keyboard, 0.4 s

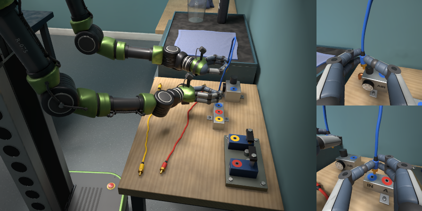R 216 594 863, 99 6 13, 14 -11 -98, 4, tips 0 5 139, 12 25 148, -12 26 148. L 277 549 986, 99 6 9, 9 11 -99, 4, tips 0 -4 138, 12 -24 147, -12 -25 148. Base. Camera 688, -1 61 80, 100 1 0

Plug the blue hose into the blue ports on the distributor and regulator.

R> d4 f2 w2 j1 x4 L> d5 f2 x4
